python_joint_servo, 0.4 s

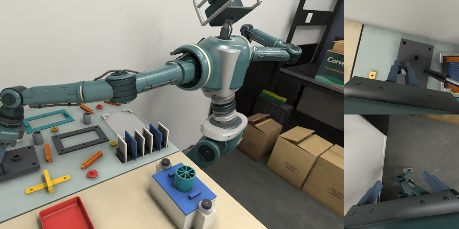R joints 88 144 -68 137 -73 103 -104, 102 -469 217, 0 0 -100, -98 -18 0, 110. L joints 86 88 -99 49 -97 60 -142, 319 826 94, 12 40 -91, 96 -29 0, 18. Torso joints 380. Base. Camera -401 967 613, 49 -72 -49, -79 -60 11
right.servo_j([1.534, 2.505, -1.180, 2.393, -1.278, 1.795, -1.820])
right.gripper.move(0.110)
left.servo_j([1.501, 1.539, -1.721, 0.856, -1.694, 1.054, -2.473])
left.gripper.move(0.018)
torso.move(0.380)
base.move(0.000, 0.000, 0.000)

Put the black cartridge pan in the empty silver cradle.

right.servo_j([1.537, 2.505, -1.184, 2.393, -1.281, 1.795, -1.820])
left.servo_j([1.706, 1.726, -1.681, 1.226, -1.834, 1.217, -2.549])
left.gripper.move(0.000)
